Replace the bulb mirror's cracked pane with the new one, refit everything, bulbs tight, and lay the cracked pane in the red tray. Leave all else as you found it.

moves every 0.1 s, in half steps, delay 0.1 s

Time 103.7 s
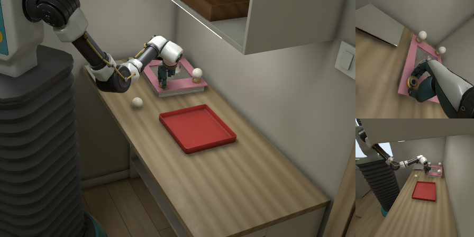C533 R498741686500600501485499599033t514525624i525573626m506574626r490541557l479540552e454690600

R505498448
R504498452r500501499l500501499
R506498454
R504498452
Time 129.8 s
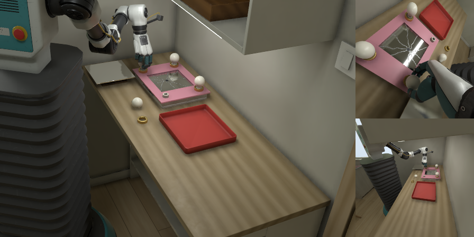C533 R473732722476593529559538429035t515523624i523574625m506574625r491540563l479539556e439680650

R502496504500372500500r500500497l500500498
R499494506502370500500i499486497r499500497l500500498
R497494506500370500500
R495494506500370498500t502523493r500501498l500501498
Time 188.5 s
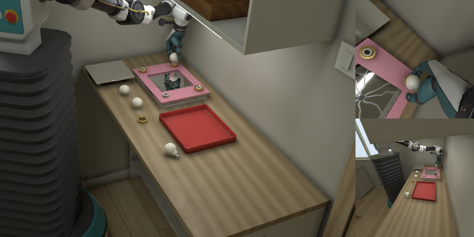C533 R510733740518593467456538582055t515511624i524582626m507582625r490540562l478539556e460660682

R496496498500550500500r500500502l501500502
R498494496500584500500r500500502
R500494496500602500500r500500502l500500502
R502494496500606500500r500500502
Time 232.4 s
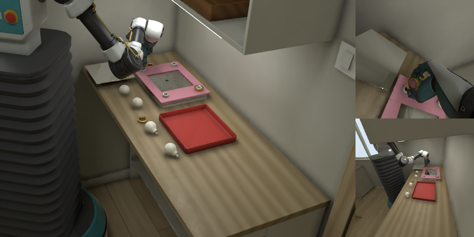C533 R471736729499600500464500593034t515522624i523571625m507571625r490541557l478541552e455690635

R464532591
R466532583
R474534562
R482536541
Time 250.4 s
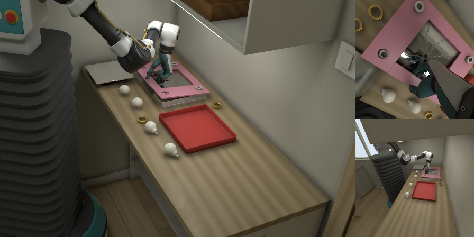C533 R483738693433565465558576529020t515535624i524571626m507569626r490540566l478539560e470680627

Rt500504500
Rt500504500
Rt500504500
Rt500504500
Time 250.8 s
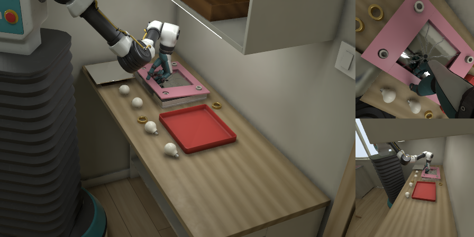C533 R483738693433565465558576529015t515540625i524571626m507569626r490540566l478539560e470680627

Rt500503498i499494499m500497499
Rt501510496i499491498m499493498r500500498l501500498
Rt502517492i498487497m499489496r500500497
Rt502517492l501501497
Ri499489497r500500497
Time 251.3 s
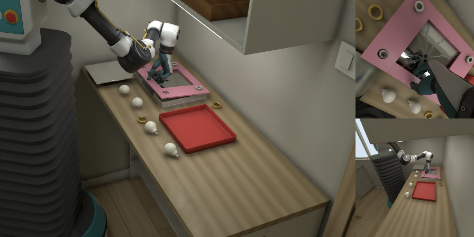C533 R483738693432565465558576529007t515545623i523568625m506566625r490540563l479539557e470680627

R498490500m500491497r500500497l501500498
R498482500t502514494i499488497l500500498
R498472500t502513494r500500497l500500498
R498464502
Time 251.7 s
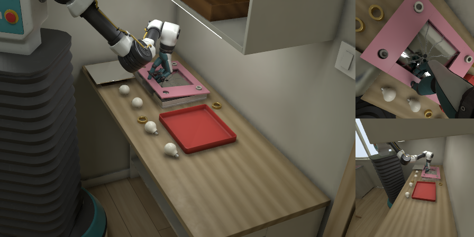C533 R483736693432565465558576529006t515546622i524568625m506567625r490540560l479540555e471679627

R498454502m499490496r500501497l500501498
R496448502
R494444499
R494446499t504512495m500487494r499501498l500501498
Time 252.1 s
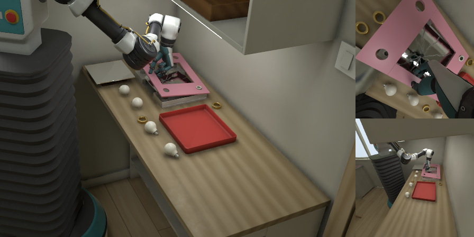C533 R484728693432565465558576529007t513546622i524568625m506569626r491541558l479541553e476673625

R494462501
R494480501
Ri499491497r500502499
hold
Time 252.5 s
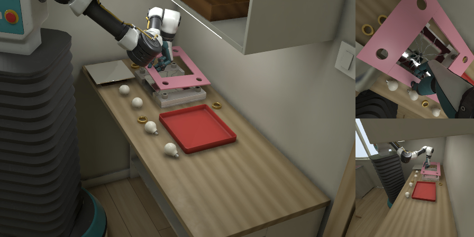C533 R483723693432565465558576529005t515545622i524566625m507566625r490542556l478542551e478670624

Ri498490497m499491496
B499500497
B494498490
B488496478
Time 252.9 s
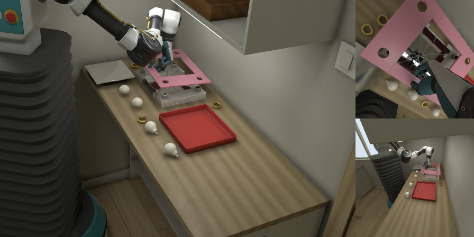C533 R484723692432565466558576528005t515546622i523566625m506566625r490543556l478542551e478670622

B481494466
B475493455
B468491444
B464490436
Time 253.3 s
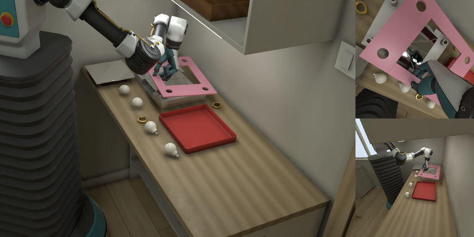C533 R492723667428565474561576521005t515546622i523566625m506566625r490543556l478542551e478670598

B460489429
R496494502502500496500t502511495m500490495 B457489423
B455489420
B454489419
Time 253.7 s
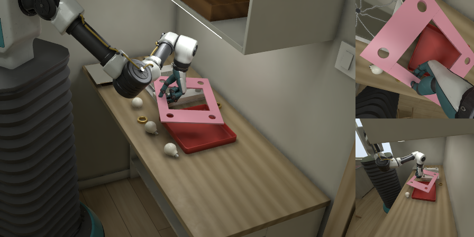C533 R497723622425565491565576508005t515546622i523566625m506566625r490543556l478542551e469670557

B454489419
B455489420
B457489422
B460489428
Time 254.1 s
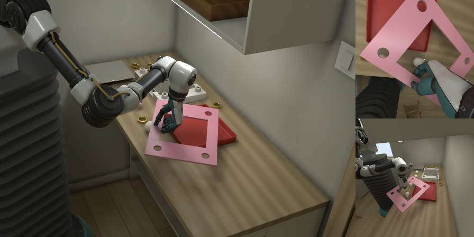C533 R492723573425565508565576493005t515546622i523566625m506566625r490543556l478542551e450670517

B464490436
B469492445
B475493455
B481495465
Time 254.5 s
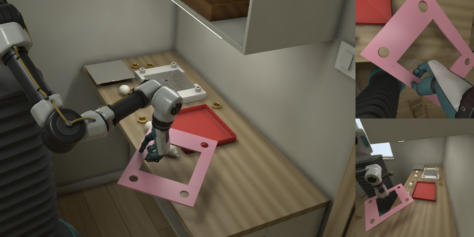C533 R481723539427565521563576483005t515545622i523566625m506566625r490543556l478542551e431670491

B487496477
Rt501510496 B494498488
hold
hold
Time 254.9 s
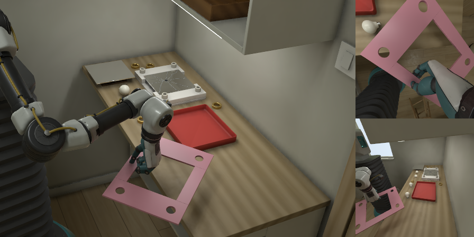C533 R478723531428565524562576480006t515545622i523566625m506566625r490543556l478542551e425670486

hold
hold
R498494498498500498500
hold
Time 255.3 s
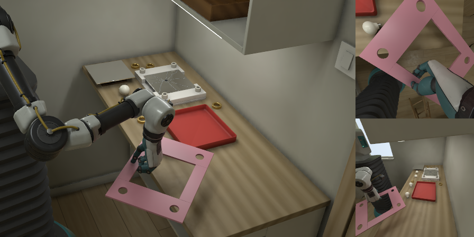C533 R479723532428565523562576480006t515545622i523566625m506566625r490543556l478542551e426670486

hold
hold
R513502491498482500500
R528506480498464500500
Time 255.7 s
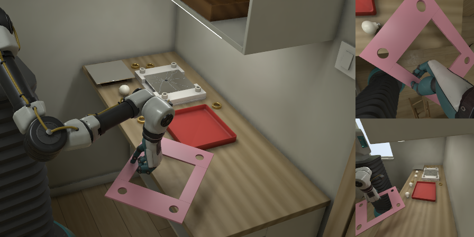C533 R479723531427565521563576481005t515545622i523566625m506566625r490543556l478542551e426671487

R537510473498454502500
R537510473496454502500
R535512473496452502500
R533512473496452502500t502510497m499489495
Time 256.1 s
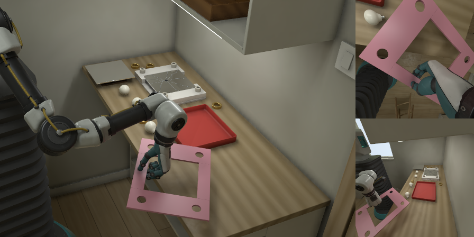C533 R486726525423563497563577500005t515545622i523566625m506566625r490543556l478542551e431677501

R531510473496452502500
R533510473496452500500
R530514475496454500500
R526522476496460498500
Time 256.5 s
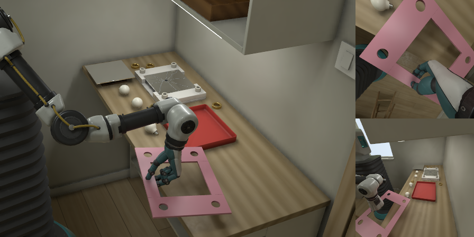C533 R493729518426561472559579517005t514545623i523566625m506566625r490543556l478542551e436678512

R518538484498470498500
R509550491498482498500
R500554496
R498550500500498496500
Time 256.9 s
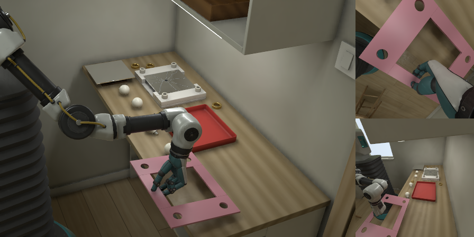C533 R496739516430560461555580525005t514545623i523566625m506566625r490543556l478542551e439678520

R498538500503500494500
R498528502503500492500
R496520500503500492500
R494518497503500490500
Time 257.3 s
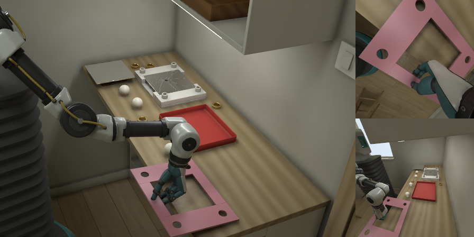C533 R496746516432562461557578525005t514545623i523566625m506566625r490543556l478542551e438679522

R496510500
hold
R500494502502500498500
hold
